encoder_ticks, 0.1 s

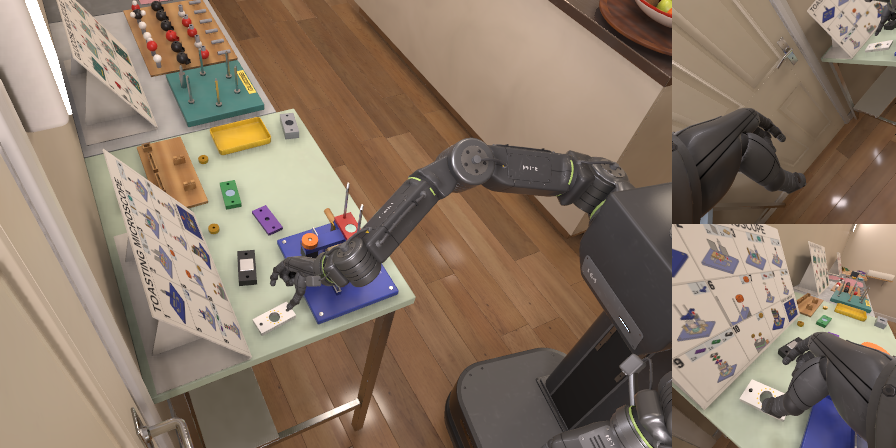R joints 105 15 -124 57 70 -64 133, 749 -191 96, 48 17 -86, 33 -94 0, 35, tips 13 7 105, 13 72 105, 5 36 62, -8 34 56, -18 33 50. L joints 143 66 -110 112 95 -81 43, 471 280 292, 0 0 -100, -100 4 0, 33, tips 13 -8 105, 12 -70 105, 5 -37 62, -9 -34 56, -18 -33 50. Torso joints 610. Base. Camera 864 415 1046, -22 -61 -76, -96 26 6
3238,2220,634,2692,2848,1321,3559,35,13,7,105,13,72,105,5,36,62,-8,34,56,-18,33,50,3676,2796,791,3322,3128,1124,2535,33,13,-8,105,12,-70,105,5,-37,62,-9,-34,56,-18,-33,50,610,0,0,2048

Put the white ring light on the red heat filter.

3179,2216,630,2679,2799,1349,3603,35,13,7,105,13,72,105,5,37,62,-8,34,56,-18,33,50,3676,2796,791,3322,3129,1124,2535,33,13,-8,104,12,-70,105,5,-37,62,-9,-34,56,-17,-32,49,610,0,0,2048
